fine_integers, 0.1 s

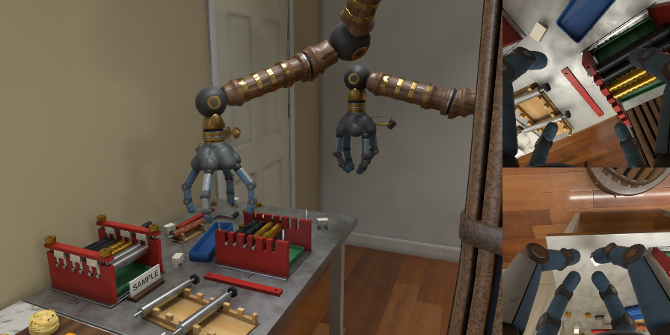R 464 -75 981, 0 -1 -100, 32 95 -1, 31, tips 0 -25 178, 26 0 179, 0 26 178, -26 0 179. L 499 413 941, -6 0 -100, 65 -76 -4, 152, tips 0 89 179, 83 0 179, 0 -82 179, -82 0 179. Base. Camera -462 944 1309, 81 -54 -23, -56 -83 -3
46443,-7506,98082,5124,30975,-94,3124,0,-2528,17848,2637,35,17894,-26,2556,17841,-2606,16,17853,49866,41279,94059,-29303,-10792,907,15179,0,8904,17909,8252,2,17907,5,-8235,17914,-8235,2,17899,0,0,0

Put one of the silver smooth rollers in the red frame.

46427,-7519,98089,5123,30972,-107,3123,0,-2560,17839,2673,1,17906,-33,2538,17836,-2603,-27,17865,48091,45235,93501,-28803,-11970,1177,13467,0,8051,17910,7102,2,17907,5,-7134,17914,-7025,1,17899,-1,-2,0
